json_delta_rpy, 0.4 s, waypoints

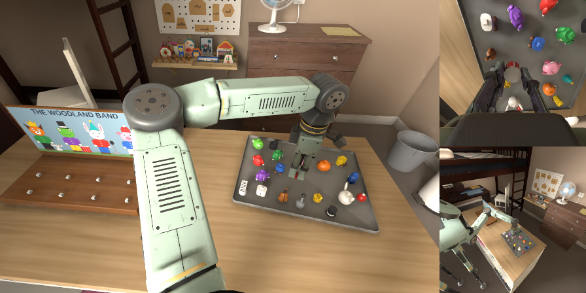R 680 -187 888, 0 0 -100, 97 -26 0, 31. Base. Head 5 42. Camera 239 7 1355, 74 6 -67, 9 -100 0

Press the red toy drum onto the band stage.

{"arm": {"position": {"x": -1.6, "y": 6.9, "z": 2.1}, "rotation": {"roll": 0.0, "pitch": -0.1, "yaw": 0.0}, "grip": 0.22}, "base": {"forward": 0.0, "left": -0.1, "turn_left": 0.0}, "head": {"pan": 0.1, "tilt": 0.0}}
